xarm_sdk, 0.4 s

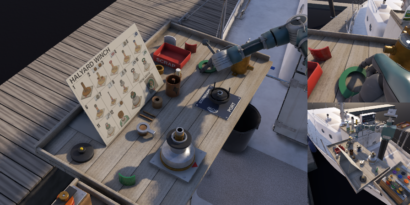R 392 -607 13, 42 -33 -84, -61 -79 0, 57, tips 17 -3 125, 16 95 127, 7 44 64, -10 41 58, -21 41 52. Base. Camera 584 728 1094, 3 -70 -71, -100 -6 1
arm.set_servo_cartesian([392.1, -606.6, 12.9, 179.8, -32.4, -37.8])
arm.set_gripper_position(505)
arm.move_thumb(16.8, -2.8, 124.9)
arm.move_index(15.8, 94.8, 126.7)
arm.move_middle(6.6, 43.7, 64.4)
arm.move_ring(-9.6, 40.9, 57.8)
arm.move_little(-21.4, 40.6, 52.4)
base.move(0.0, 0.0, 0.0)

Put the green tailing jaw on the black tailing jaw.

arm.set_servo_cartesian([393.7, -605.8, 16.2, 179.8, -32.1, -37.5])
arm.set_gripper_position(373)
arm.move_thumb(13.4, 11.9, 126.0)
arm.move_index(15.5, 84.3, 128.3)
arm.move_middle(6.6, 44.7, 63.0)
arm.move_ring(-10.6, 42.1, 56.3)
arm.move_little(-21.2, 41.0, 51.8)
